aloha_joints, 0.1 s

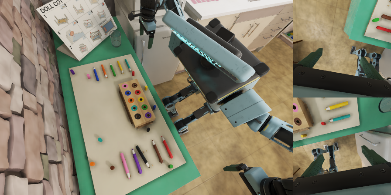R joints 34 117 39 128 -48 98 -129, 335 -320 207, 0 0 -100, 0 -100 0, 110. L joints 75 117 -13 119 124 -101 22, 317 467 198, 1 -2 -100, 2 -100 2, 110. Torso joints 234. Base. Camera 640 279 719, -27 -41 -87, -91 39 10
[1.305, 2.047, -0.219, 2.071, 2.160, -1.769, 0.381, 1.00, 0.585, 2.036, 0.686, 2.231, -0.831, 1.703, -2.249, 1.00, 0.234, 0.000, 0.000, 0.000]

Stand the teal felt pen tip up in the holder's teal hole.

[1.336, 1.993, -0.251, 2.029, 2.156, -1.770, 0.438, 1.00, 0.585, 2.036, 0.686, 2.230, -0.831, 1.703, -2.249, 1.00, 0.234, 0.000, 0.000, 0.000]
